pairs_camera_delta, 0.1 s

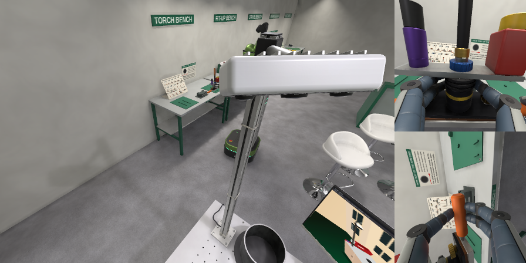R 342 -673 2419, -68 3 73, 35 89 29, 16, tips 0 -18 145, 12 15 145, -12 16 145. L 245 -655 2312, -76 -34 56, 65 -45 61, 39, tips 0 28 144, 12 -29 146, -12 -28 147. Base. Camera 1866, 1 -81 -59

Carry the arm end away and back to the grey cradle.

R: position x=+1 y=+0 z=+0 rotation rx=-0.1 ry=+0.1 rz=+0.1 grip=-14 thumb thumb_x=+0 thumb_y=+28 thumb_z=-13 index index_x=+0 index_y=-23 index_z=-11 middle middle_x=+0 middle_y=-26 middle_z=-14 | L: position x=+2 y=-3 z=-2 rotation rx=+0.3 ry=+0.4 rz=+0.1 grip=-15 thumb thumb_x=+0 thumb_y=-31 thumb_z=-13 index index_x=+0 index_y=+27 index_z=-9 middle middle_x=+0 middle_y=+27 middle_z=-9 | base forward=+0 left=+0 turn_left=+0.0
